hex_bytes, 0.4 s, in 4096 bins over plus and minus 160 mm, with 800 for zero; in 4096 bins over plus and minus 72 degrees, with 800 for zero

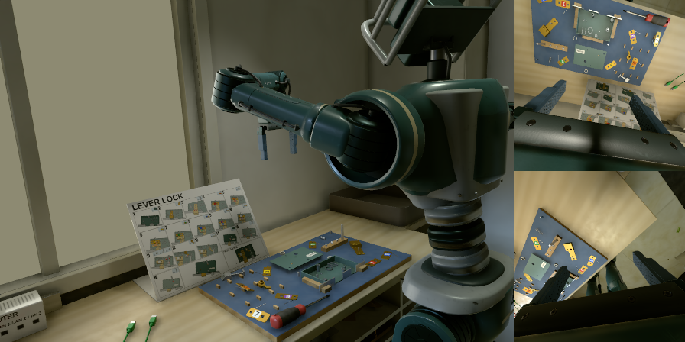R 472 289 1301, -9 99 -11, 99 10 4, 110. L 56 166 1126, 0 100 0, -77 0 -64, 110. Base. Camera 550, -1 19 98, 100 7 0

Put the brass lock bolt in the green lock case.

74E53DB747D27DE887000800800800800800800000800800800
